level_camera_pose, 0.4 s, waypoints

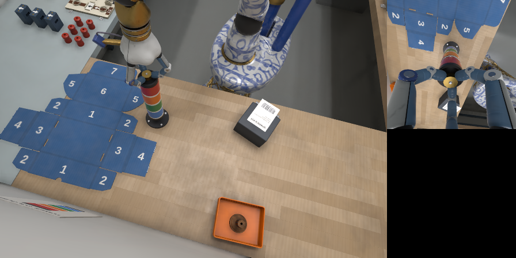R -104 464 354, -2 100 0, 54 1 84, 20, tips 0 -19 132, 15 7 132, -16 11 132. Base. Camera 718, 5 92 39, 100 -5 0
R474616339498600500554501584020t500500500i500500500m500500500 B500500500

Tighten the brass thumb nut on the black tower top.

R474616339498600500553501585018m501499500
